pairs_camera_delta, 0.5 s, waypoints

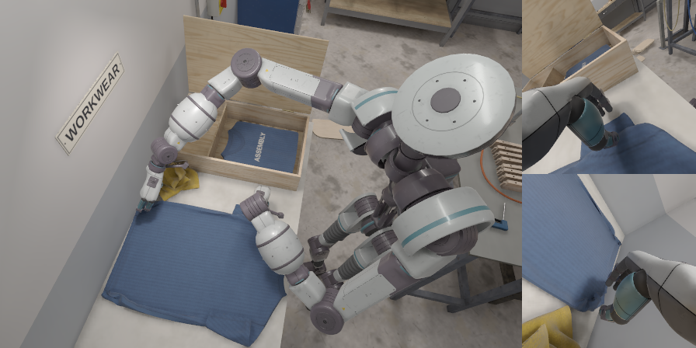R -471 107 1343, -45 42 79, -19 82 -54, 47, tips 21 24 153, 30 92 155, 5 93 154. L 3 146 1391, -5 55 83, -14 82 -55, 49, tips 21 -24 153, 30 -93 155, 6 -93 155. Base. Camera 2146, 6 -54 -84

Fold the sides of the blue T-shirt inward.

R: position x=-5 y=+6 z=+11 grip=+1 thumb thumb_x=+0 thumb_y=+0 thumb_z=+0 index index_x=+0 index_y=+0 index_z=+0 middle middle_x=+0 middle_y=-1 middle_z=+0 | L: position x=+1 y=-2 z=+6 grip=-3 thumb thumb_x=+0 thumb_y=-1 thumb_z=+1 index index_x=+0 index_y=+3 index_z=+0 middle middle_x=+0 middle_y=+2 middle_z=+0 | base forward=+0 left=+0 turn_left=+0.0
